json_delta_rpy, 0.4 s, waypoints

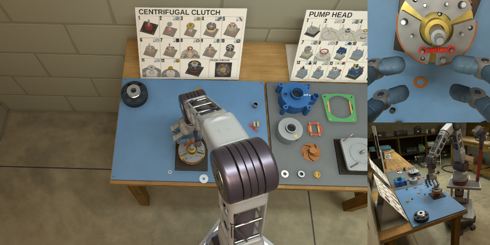R 657 -228 93, 0 0 -100, 59 81 0, 47, tips 18 -31 131, 18 31 130, -18 31 131, -18 -31 131. Base. Camera 400 123 1199, 26 -31 -92, -77 -64 0

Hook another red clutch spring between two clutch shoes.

{"arm": {"position": {"x": -60.3, "y": -91.5, "z": -10.5}, "rotation": {"roll": -0.2, "pitch": 0.5, "yaw": -24.4}, "thumb": {"thumb_x": 0.0, "thumb_y": -0.7, "thumb_z": 0.0}, "index": {"index_x": 0.0, "index_y": 0.2, "index_z": 0.0}, "middle": {"middle_x": 0.0, "middle_y": 0.2, "middle_z": 0.0}, "ring": {"ring_x": 0.0, "ring_y": -0.2, "ring_z": 0.0}}}
